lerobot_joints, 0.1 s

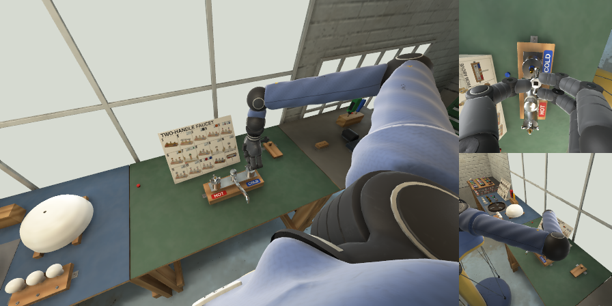R joints 96 74 -113 122 -74 -8 -30, 550 -477 161, 1 1 -100, -97 23 0, 9, tips 0 -18 159, 15 14 160, -15 14 160. Torso joints 878. Base. Camera 122 -56 846, 58 -40 -71, -57 -82 0
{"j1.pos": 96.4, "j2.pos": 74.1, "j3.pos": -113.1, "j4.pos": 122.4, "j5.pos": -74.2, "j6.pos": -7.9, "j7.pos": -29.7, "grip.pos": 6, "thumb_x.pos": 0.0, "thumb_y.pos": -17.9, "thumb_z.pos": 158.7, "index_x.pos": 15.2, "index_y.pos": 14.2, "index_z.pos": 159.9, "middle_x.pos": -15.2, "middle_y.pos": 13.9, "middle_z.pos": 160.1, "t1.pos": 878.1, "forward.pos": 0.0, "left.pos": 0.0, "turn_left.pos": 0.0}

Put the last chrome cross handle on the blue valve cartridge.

{"j1.pos": 96.0, "j2.pos": 74.5, "j3.pos": -113.0, "j4.pos": 121.0, "j5.pos": -73.9, "j6.pos": -7.7, "j7.pos": -29.5, "grip.pos": 0, "thumb_x.pos": 0.0, "thumb_y.pos": -12.9, "thumb_z.pos": 155.9, "index_x.pos": 15.2, "index_y.pos": 10.8, "index_z.pos": 158.2, "middle_x.pos": -15.2, "middle_y.pos": 10.3, "middle_z.pos": 158.1, "t1.pos": 878.1, "forward.pos": 0.0, "left.pos": 0.0, "turn_left.pos": 0.0}
